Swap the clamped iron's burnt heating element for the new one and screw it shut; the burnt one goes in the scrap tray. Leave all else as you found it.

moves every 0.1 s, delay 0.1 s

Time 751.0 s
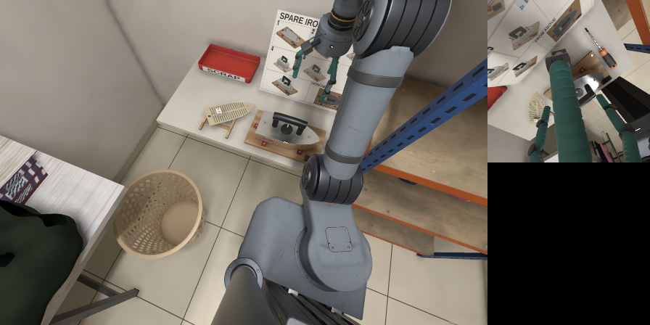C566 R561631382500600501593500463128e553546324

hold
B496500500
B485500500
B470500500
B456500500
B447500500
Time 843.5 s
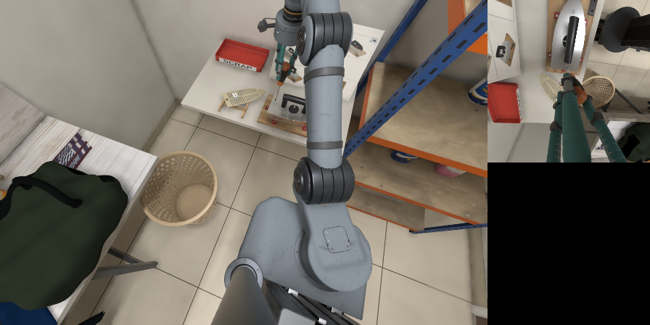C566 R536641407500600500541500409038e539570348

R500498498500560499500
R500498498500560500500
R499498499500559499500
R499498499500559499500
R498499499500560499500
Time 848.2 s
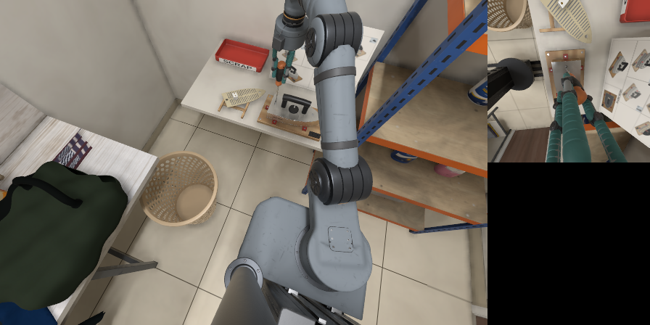C566 R536644406500600500482500598038e543570348

R500498501500559500500
R500498501500560500500
R500498501500560499500
R500498501500560499500
R499498501500560500500e492500498
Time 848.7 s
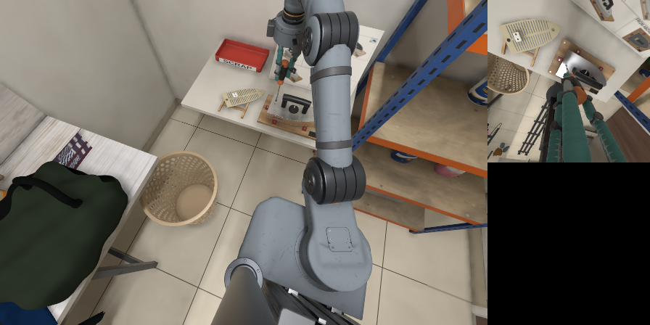C566 R536643407500600500573500569038e542570348

R500498500501559500500
R500498500500559499500
R500497500500560499500
R501498500500560500500
R501498499500560500500
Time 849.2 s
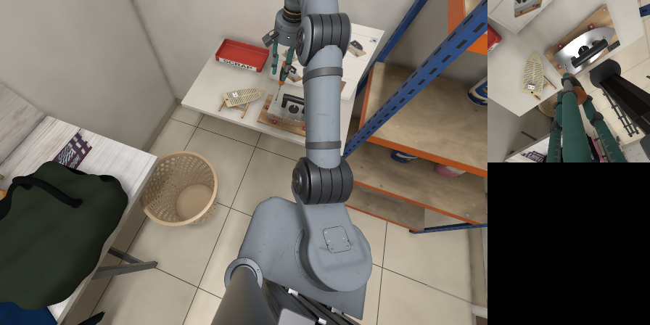C566 R536642407500600500593500464038e539570348

R500498499500560499500
R500498499500560499500
R500498499500560499500
R500498499500560499500
R500498499500559499500
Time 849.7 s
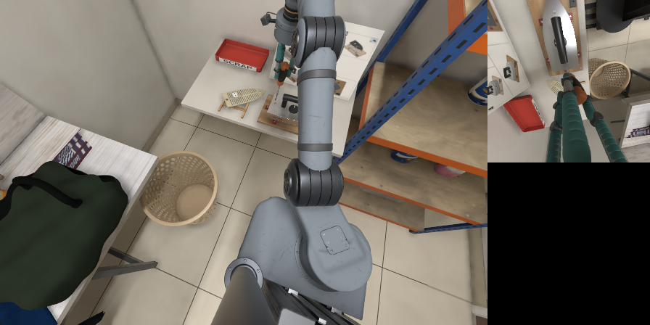C566 R537641406500600500508500400038e536571348

R499498498500559500500e493510500
R499498498500560500500
R499498499500560499500
R499498499499560499500
R500499499500546500500
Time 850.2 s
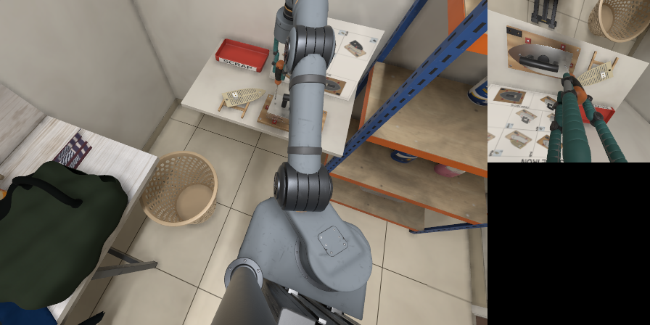C566 R536639406500600500414500449038e533575348

R500500500500522500500
hold
hold
R500500500500500500500
hold
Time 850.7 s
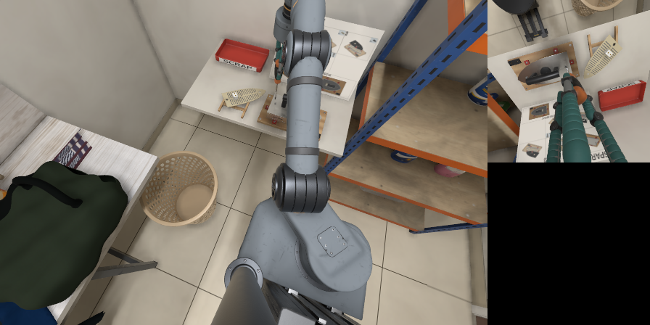C566 R536639405500600500401500489038e533577348

hold
hold
hold
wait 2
R503510502
R505519504
